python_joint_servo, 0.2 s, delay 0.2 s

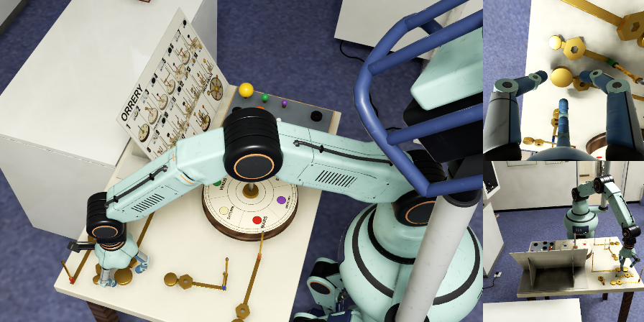R joints -27 53 72 -4 48 126, 531 286 40, -1 1 -100, -11 -99 -1, 58, tips 0 -37 147, 32 19 147, -32 19 147. Torso joints 277. Base. Camera 113 698 1265, 19 -54 -82, -92 -38 4
arm.servo_j([-0.470, 0.933, 1.251, -0.072, 0.840, 2.192])
arm.gripper.move(0.058)
arm.move_thumb(0.000, -0.037, 0.147)
arm.move_index(0.032, 0.019, 0.147)
arm.move_middle(-0.032, 0.019, 0.147)
torso.move(0.277)
base.move(0.000, 0.000, 0.000)

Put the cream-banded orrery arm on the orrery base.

arm.servo_j([-0.477, 0.947, 1.247, -0.081, 0.824, 2.215])
